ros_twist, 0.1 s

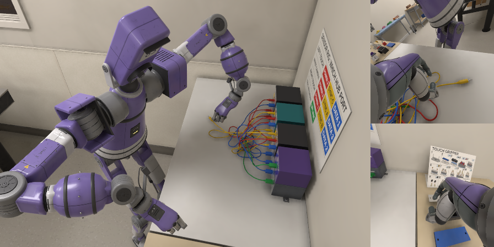R 447 -179 193, 2 34 -94, 100 6 5, 12, tips 17 28 107, 17 66 108, 7 43 74, -10 40 66. L 195 410 72, -14 7 -99, 13 99 5, 11, tips 17 -29 106, 18 -65 107, 7 -44 74, -10 -40 66. Base. Camera 780 -465 1041, -50 52 -69, 74 67 -3

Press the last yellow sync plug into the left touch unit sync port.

right_twist: {linear: {x: 0.000, y: 0.000, z: 0.000}, angular: {x: 0.00, y: 0.00, z: 0.00}}
right_gripper: {position: 0.012}
right_thumb: {thumb_x: 0.000, thumb_y: 0.000, thumb_z: 0.000}
right_index: {index_x: 0.000, index_y: 0.000, index_z: 0.000}
right_middle: {middle_x: 0.000, middle_y: 0.000, middle_z: 0.000}
right_ring: {ring_x: 0.000, ring_y: 0.000, ring_z: 0.000}
left_twist: {linear: {x: -0.112, y: 0.042, z: -0.021}, angular: {x: -0.03, y: 0.44, z: -0.48}}
left_gripper: {position: 0.011}
left_thumb: {thumb_x: 0.000, thumb_y: 0.000, thumb_z: 0.000}
left_index: {index_x: 0.000, index_y: 0.000, index_z: 0.000}
left_middle: {middle_x: 0.000, middle_y: 0.000, middle_z: 0.000}
left_ring: {ring_x: 0.000, ring_y: 0.000, ring_z: 0.000}
cmd_vel: {linear: {x: 0.000, y: 0.000}, angular: {z: 0.00}}
